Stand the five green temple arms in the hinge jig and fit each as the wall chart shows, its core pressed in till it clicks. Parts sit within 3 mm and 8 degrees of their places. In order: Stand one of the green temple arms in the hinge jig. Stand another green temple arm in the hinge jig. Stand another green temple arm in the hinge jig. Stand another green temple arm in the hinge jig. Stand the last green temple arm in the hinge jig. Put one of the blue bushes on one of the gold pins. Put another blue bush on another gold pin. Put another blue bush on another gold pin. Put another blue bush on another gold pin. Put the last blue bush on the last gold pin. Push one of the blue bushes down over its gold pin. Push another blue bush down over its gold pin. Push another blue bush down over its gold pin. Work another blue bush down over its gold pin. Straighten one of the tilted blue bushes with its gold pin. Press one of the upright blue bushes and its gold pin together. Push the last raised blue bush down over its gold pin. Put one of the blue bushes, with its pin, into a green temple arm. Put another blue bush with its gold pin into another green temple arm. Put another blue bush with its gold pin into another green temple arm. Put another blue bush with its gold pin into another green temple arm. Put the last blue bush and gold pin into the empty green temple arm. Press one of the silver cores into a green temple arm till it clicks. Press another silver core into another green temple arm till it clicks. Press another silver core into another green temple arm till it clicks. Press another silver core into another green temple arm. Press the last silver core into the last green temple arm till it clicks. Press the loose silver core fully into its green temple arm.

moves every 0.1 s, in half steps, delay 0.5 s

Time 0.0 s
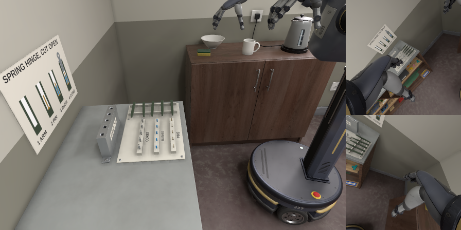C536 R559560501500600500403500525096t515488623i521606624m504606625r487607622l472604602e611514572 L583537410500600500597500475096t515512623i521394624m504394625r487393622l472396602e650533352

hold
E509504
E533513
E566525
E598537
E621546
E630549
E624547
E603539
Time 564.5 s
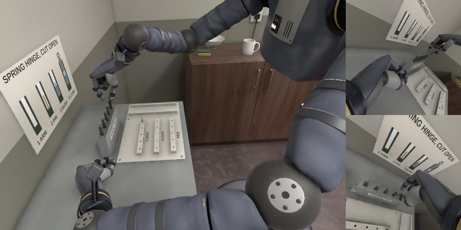C536 R443587400492600501401492508004t514533624i516561626m506543574r490540566l479539559e512564466 L455608349530534589595500468000t513461623i521452625m504451625r488449622l472447610e537567296

hold
hold
hold
hold
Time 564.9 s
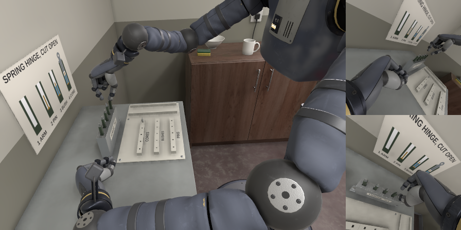C536 R442587401492600501401492507004t514533624i515560626m506543574r490540566l479539559e512564466 L455608349530534589595500468000t513461623i521452625m504451625r488449622l472447610e537567296

R500502500
R498506500
R498512500
R500514500
R500514502
R500512502
R500510500
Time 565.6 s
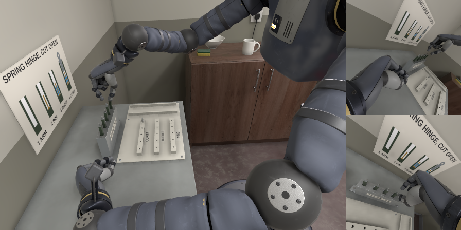C536 R442588401492600501401492507004t514533624i515560626m506543574r490540566l479539559e512564466 L455608349530534589595500468000t513461623i521452625m504451625r488449622l472447610e537567296

R500506500 Li501497500
hold
hold
R500500500
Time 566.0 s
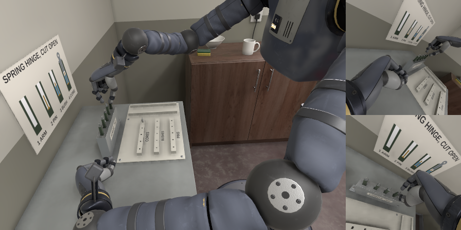C536 R442591401492600501401492507004t514533624i515560626m506543574r490540566l479539559e513565466 L455608349530534589595500468000t513461623i521452625m504451625r488449622l472447610e537567296

hold
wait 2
Rt501503501i501494500
hold
Rt500504500i501493499 Li500498500
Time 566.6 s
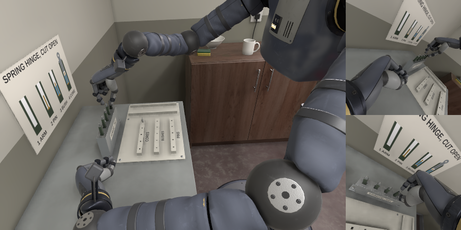C536 R442592401492600501401492507004t514533624i515560626m506543574r490540566l479539559e513565466 L455608349530534589595500468000t513461623i521452625m504451625r488449622l472447610e537567296

Rt500506500i501495499
hold
Rt500501500i500499500
Rt501504498i501494498m500500499r500500499l500500499
Rm500500497r500500497l500500497
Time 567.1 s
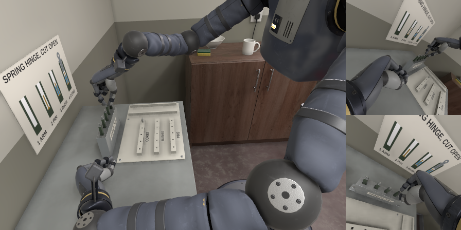C536 R442592401492600501401492507000t515536625i517553626m506543574r490540566l479539559e513565466 L455608349530534589595500468000t513461623i521452625m504451625r488449622l472447610e537567296

Rt501506498i501493498
Rt501508498i501493498m500500497r500500497l500500498
R500502500500508500500t501514495i502486495m500500497r500500497l500500498
R500504500500516500500t502521492i503480491m500500497l501501498
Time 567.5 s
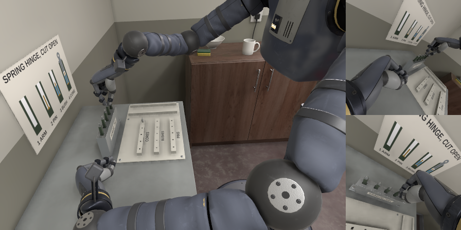C536 R442592401492600501401492507000t515538625i517553626m506543574r490540566l479539559e513565466 L455608349530534589595500468000t513461623i521452625m504451625r488449622l472447610e537567296

R500510500500516500500i503480491m500500497r500500497l501501498
R500514500500510500500i503480491m500500497l500501498
R500518502t505520492m500500497r500501497l500500498
R500520502m500500497l500500498
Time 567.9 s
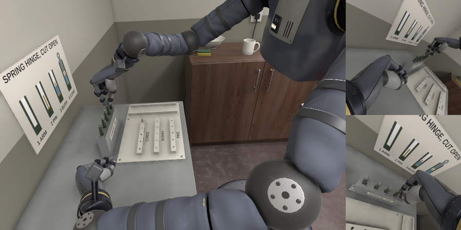C536 R442592401492600501401491511000t515539624i517551626m507544569r490540561l479540556e513565465 L455608349530534589595500468000t513461623i521452625m504451625r488449622l472447610e537567296

hold
Rt507519492m500501498r500501498l500501499
hold
hold
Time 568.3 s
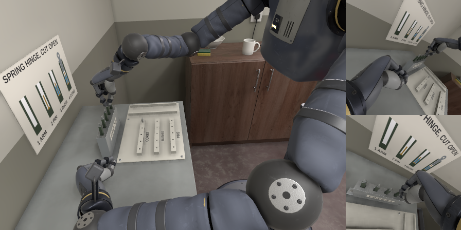C536 R442593401491600501402491517000t512540624i518550625m507544566r490541558l479541553e513566463 L455608349530534589595500468000t513461623i521452625m504451625r488449622l472447610e537567296

R500508502r499501499l500500499
R500500502t506515495i502485494
R500500502t502505498i501495498r500501500l501500500
R500498502t500499500i500501500r501499501l500500501
Rt500498500i500502500
R500498500t500497500i500503500
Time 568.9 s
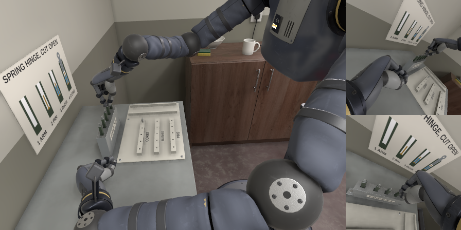C536 R442593401491600501402491517000t512540624i518550625m507545563r490542556l478542551e513566463 L455608349530534589595500468000t513461623i521452625m504451625r488449622l472447610e537567296

R500496500t500497500i500504500
R500494500t502495500i499508500m500499505r500498502l501498502e494492504
R502490500t502497500i498506500m500500506r499499506l501499503
R506488502m500499507l501498504
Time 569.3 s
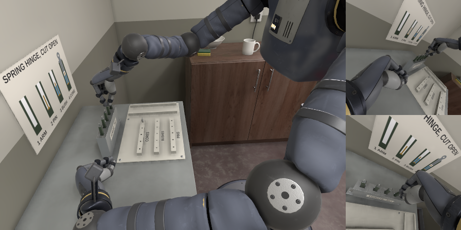C536 R442593401492600501402492517000t512538624i517552626m507545563r490542556l478541551e513566463 L455608349530534589595500468000t513461623i521452625m504451625r488449622l472447610e537567296

R524492505m500500505r500499504l500499505
R545498510500498500500m500499504r500500502
R565522518500494500500t501500501m500500502r500500502l500500502
R580548530500490500500m500500502r500500502l501500502 Li501497500
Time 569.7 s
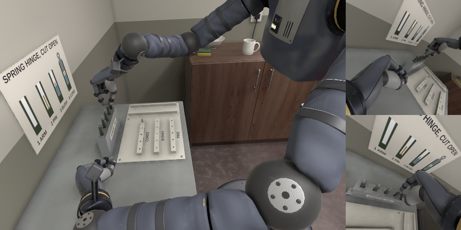C536 R442592401492600501402491517002t513534624i517558625m507544566r491540558l478540553e512565463 L455608349530534589595500468000t513461623i521452625m504451625r488449622l472447610e537567296

R582568538500490500500r500500502
R572572538500490500500e558526565
R550560527500492500500e543514550
R529542514500494498500
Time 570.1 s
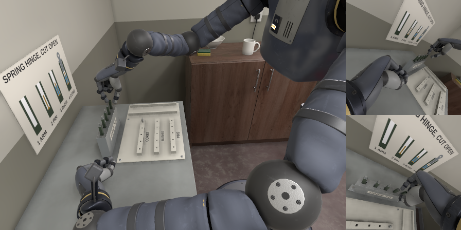C536 R448591403491600501402491516004t514533624i516560626m507543573r490540564l478539558e516568469 L455608349530534589595500468000t513461623i521452625m504451625r488449622l472447610e537567296

R512524505
R504514500
hold
R500500500
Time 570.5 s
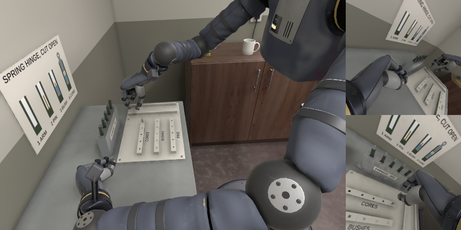C536 R465605410491600501401491508004t515533625i516560626m507543574r490540566l479539560e528575482 L455608349530534589595500468000t513461623i522452625m504451625r488449622l472447610e537567296

Li500498500
hold
R500500500
R500504500
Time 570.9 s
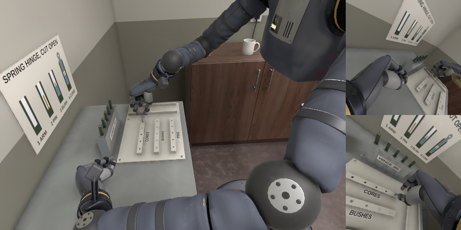C536 R468610411492600500401492507004t515533625i516560626m507543574r490540566l479539560e530575483 L455608349530534589595500468000t513461623i522452625m504451625r488449622l472447610e537567296

R500510500
R500516500
R500520502
R500518502
R500516500
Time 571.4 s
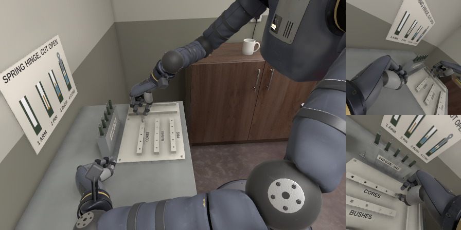C536 R468611411492600500401492507004t515533625i516560626m507543574r490540566l479539560e530575483 L455608349530534589595500468000t513461623i521452625m504451625r488449622l472447610e537567296

R500512500
R500506500
R500502500
hold
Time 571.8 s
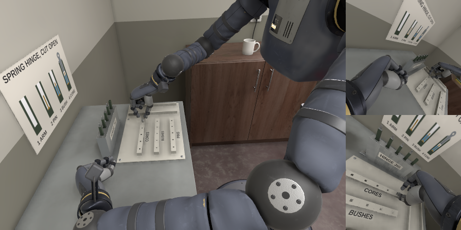C536 R467614412492600500401492507004t515533625i516560626m507543574r490540566l479539560e531576483 L455608349530534589595500468000t513461623i521452625m504451625r488449622l472447610e537567296

hold
hold
hold
Rt500506500i500495500
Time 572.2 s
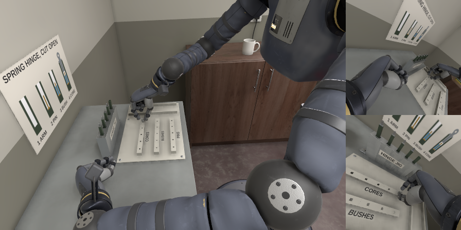C536 R467616412492600500401492507004t515533625i516560626m507543574r490540566l479539560e532577483 L455608349530534589595500468000t513461623i521452625m504451625r488449622l472447610e537567296

hold
Rt500506500i501494500
Rt500506500i501494500
Rt500504499i500496499
Rt501507498i501494498m500500498r500501498l500500498
Rm500500497r500500497l500500497
Rt501507498i501493498m500500497r500500497
Rm500500497r500500497l500500497
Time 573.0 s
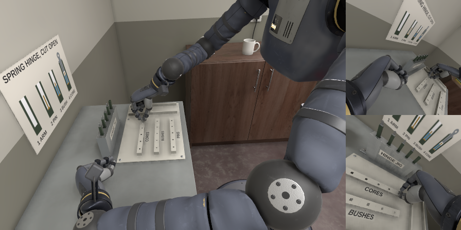C536 R467616412492600500401492507000t515539625i516555626m507543574r490540566l479539560e532577483 L455608349530534589595500468000t513461623i521452625m504451625r488449622l472447610e537567296

R500496500m500500497
R500490500
R490472499i501494498m500500498r500501499l500501499
R478446499
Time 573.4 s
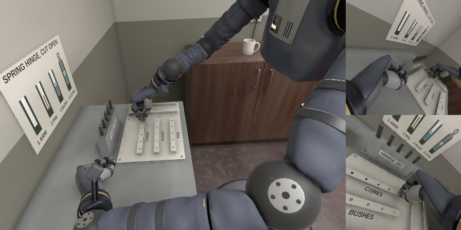C536 R467616412492600500401492507000t515541625i516554626m507543572r490540563l479539558e532577483 L455608349530534589595500468000t513461623i521452625m504451625r488449622l472447610e537567296

R462422496e459470490
R448402495e447458483
R436400496e445456477
R432412496e448458473
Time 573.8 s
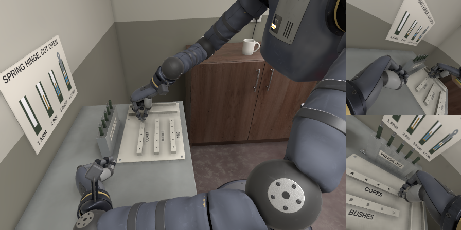C536 R467615412492600500401492507000t515540625i516554626m507543569r490540561l479539555e531576483 L455608349530534589595500468000t513461623i521452625m504451625r488449622l472447610e537567296

R436438498e459464474
R442468499e471474480
R458492498
R476504499
